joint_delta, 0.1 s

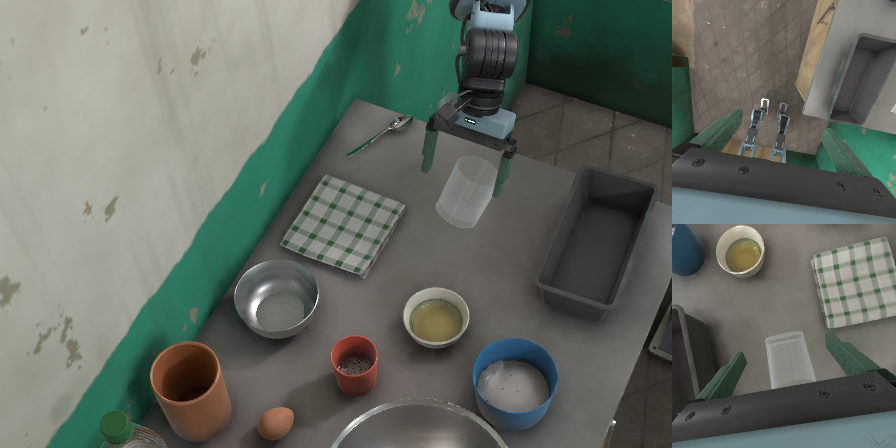R joints -5 111 15 108 92 -50 29, 507 -470 104, 43 0 -90, 0 -100 0, 110. L joints 141 6 -89 82 118 -97 78, 430 -33 280, 0 0 -100, 0 -100 0, 110. Torso joints 447. Camera 1504 -47 1501, -48 -33 -81, -46 88 -8

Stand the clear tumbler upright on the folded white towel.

R505496497502498498499500
